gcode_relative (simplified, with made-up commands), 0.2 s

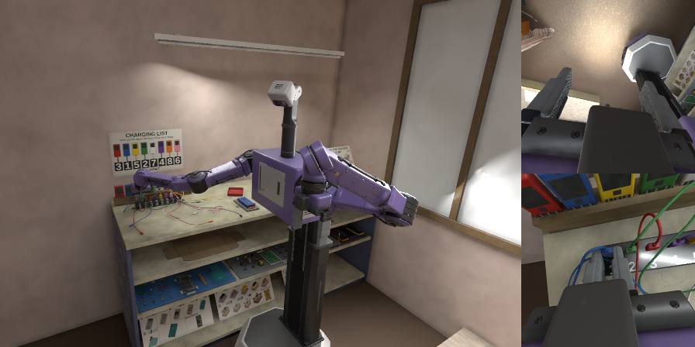R 546 -712 70, 2 -65 -76, -100 0 -3, 15. L 308 463 349, 0 0 -100, 0 -100 0, 94. Base. Camera 827 1034 753, -50 -81 -30, -85 52 4

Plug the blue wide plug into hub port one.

T1 G91 G1 X1.1 Y-0.6 Z0.7 A0.0 B0.0 C0.0 S0.0
